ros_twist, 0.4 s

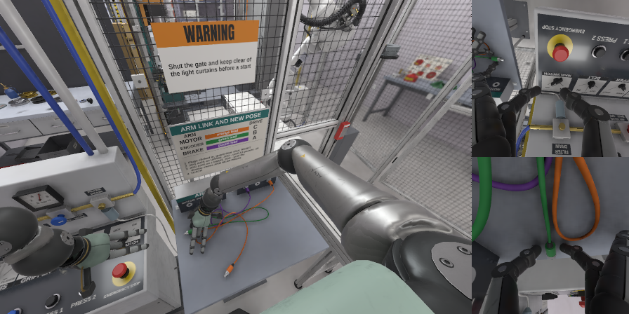R 527 18 878, 3 47 -88, -100 6 0, 29, tips 0 -24 145, 23 101 130, 0 23 147, -23 99 133. L 451 252 1080, 34 0 -94, 0 100 0, 30, tips 0 25 145, 23 -101 131, 0 -23 147, -23 -99 132. Base. Head -22 42. Camera 133 -30 1640, 69 -28 -67, -38 -93 0

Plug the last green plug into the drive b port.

right_twist: {linear: {x: 0.001, y: 0.000, z: -0.003}, angular: {x: -0.02, y: 0.00, z: 0.00}}
right_gripper: {position: 0.018}
right_thumb: {thumb_x: 0.000, thumb_y: 0.014, thumb_z: 0.000}
right_index: {index_x: 0.000, index_y: -0.003, index_z: 0.003}
right_middle: {middle_x: 0.000, middle_y: -0.017, middle_z: 0.001}
right_ring: {ring_x: 0.000, ring_y: 0.003, ring_z: -0.003}
left_twist: {linear: {x: 0.000, y: 0.000, z: 0.000}, angular: {x: 0.00, y: 0.00, z: 0.00}}
left_gripper: {position: 0.030}
left_thumb: {thumb_x: 0.000, thumb_y: 0.000, thumb_z: 0.000}
left_index: {index_x: 0.000, index_y: 0.000, index_z: 0.000}
left_middle: {middle_x: 0.000, middle_y: 0.000, middle_z: 0.000}
left_ring: {ring_x: 0.000, ring_y: 0.000, ring_z: 0.000}
cmd_vel: {linear: {x: 0.000, y: 0.000}, angular: {z: 0.000}}
head: {pan: 0.00, tilt: 0.00}
